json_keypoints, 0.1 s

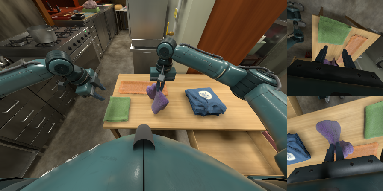R 471 -85 989, -1 0 -100, 0 100 0, 8. L 430 207 996, 25 -25 -94, 97 7 24, 47. Base. Head 0 49. Camera 107 0 1348, 66 0 -75, 0 -100 0
{"right": {"points": [471.7, -84.6, 1108.6, 471.0, -98.6, 988.6, 471.0, -70.9, 988.6]}, "left": {"points": [400.3, 236.6, 1108.1, 462.8, 209.0, 1003.8, 397.5, 204.5, 987.7]}, "base": [0.0, 0.0, 0.000], "head": [0.001, 0.851]}

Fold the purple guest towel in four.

{"right": {"points": [471.7, -84.6, 1108.8, 470.9, -96.7, 988.8, 471.1, -72.8, 988.7]}, "left": {"points": [403.9, 233.2, 1096.3, 467.5, 194.2, 995.7, 397.1, 187.4, 979.9]}, "head": [0.002, 0.851]}
